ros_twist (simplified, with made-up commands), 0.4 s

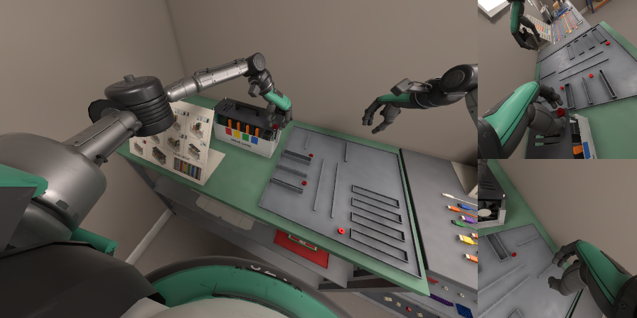R 610 -275 236, 0 -1 -100, 96 27 -1, 28, tips 15 25 124, 24 68 125, 7 68 125, -10 40 66, -21 39 60. L 593 28 187, 0 0 -100, -12 99 0, 25, tips 15 -27 125, 24 -66 126, 6 -67 125, -10 -41 61, -21 -39 57. Base. Head 17 49. Camera 86 22 569, 61 19 -77, 28 -96 -1

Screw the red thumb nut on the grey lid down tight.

right_twist: {linear: {x: 0.000, y: 0.000, z: 0.000}, angular: {x: 0.00, y: 0.00, z: 0.00}}
right_gripper: {position: 0.028}
right_thumb: {thumb_x: 0.000, thumb_y: 0.000, thumb_z: 0.000}
right_index: {index_x: 0.000, index_y: 0.000, index_z: 0.000}
right_middle: {middle_x: 0.000, middle_y: 0.000, middle_z: 0.000}
right_ring: {ring_x: 0.000, ring_y: 0.000, ring_z: 0.000}
right_little: {little_x: 0.000, little_y: 0.000, little_z: 0.000}
left_twist: {linear: {x: -0.001, y: -0.003, z: 0.002}, angular: {x: -0.01, y: 0.00, z: 1.15}}
left_gripper: {position: 0.025}
left_thumb: {thumb_x: 0.000, thumb_y: 0.000, thumb_z: 0.000}
left_index: {index_x: 0.000, index_y: 0.000, index_z: 0.000}
left_middle: {middle_x: 0.000, middle_y: 0.000, middle_z: 0.000}
left_ring: {ring_x: -0.002, ring_y: -0.003, ring_z: 0.009}
left_little: {little_x: -0.001, little_y: 0.000, little_z: 0.002}
cmd_vel: {linear: {x: 0.000, y: 0.000}, angular: {z: 0.000}}
head: {pan: 0.00, tilt: 0.00}
